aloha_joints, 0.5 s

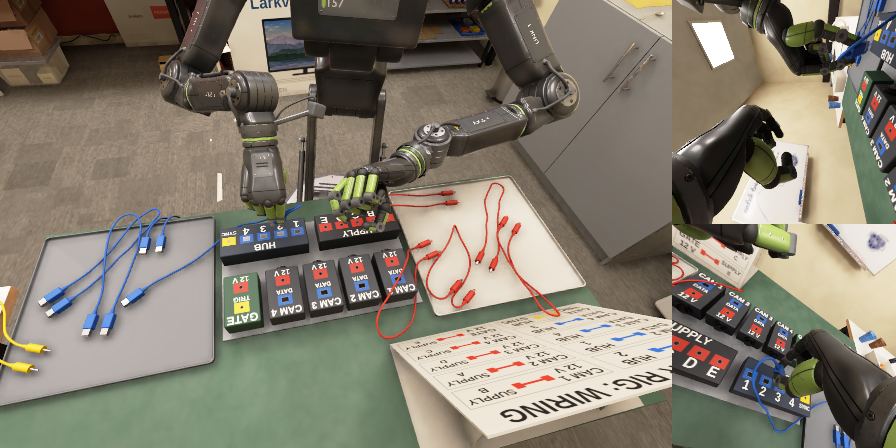R joints 30 31 -39 117 23 -85 39, 473 -124 122, 2 4 -100, 99 17 3, 3, tips 16 34 124, 15 60 126, 7 45 63, -10 43 55, -22 42 50. L joints 45 39 -71 108 -42 -22 44, 551 16 208, 92 -18 -36, -3 86 -51, 14, tips 17 -27 107, 17 -67 108, 6 -43 75, -10 -40 66, -22 -39 60. Torso joints 434. Base. Camera 831 -20 625, -57 1 -82, -5 100 5
[0.784, 0.674, -1.243, 1.877, -0.726, -0.386, 0.773, 0.14, 0.017, -0.027, 0.107, 0.017, -0.067, 0.108, 0.006, -0.043, 0.075, -0.010, -0.040, 0.066, -0.022, -0.039, 0.060, 0.522, 0.536, -0.683, 2.050, 0.402, -1.485, 0.684, 0.03, 0.016, 0.034, 0.124, 0.015, 0.060, 0.126, 0.007, 0.045, 0.063, -0.010, 0.043, 0.055, -0.022, 0.042, 0.050, 0.434, 0.000, 0.000, 0.000]

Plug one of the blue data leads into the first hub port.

[0.784, 0.674, -1.241, 1.877, -0.725, -0.386, 0.774, 0.14, 0.017, -0.026, 0.107, 0.017, -0.067, 0.108, 0.006, -0.043, 0.075, -0.010, -0.040, 0.066, -0.021, -0.039, 0.060, 0.412, 0.451, -0.619, 2.106, 0.217, -1.548, 0.985, 0.00, 0.018, 0.050, 0.119, 0.018, 0.044, 0.121, 0.007, 0.045, 0.063, -0.010, 0.043, 0.056, -0.021, 0.042, 0.050, 0.434, 0.000, 0.000, 0.000]
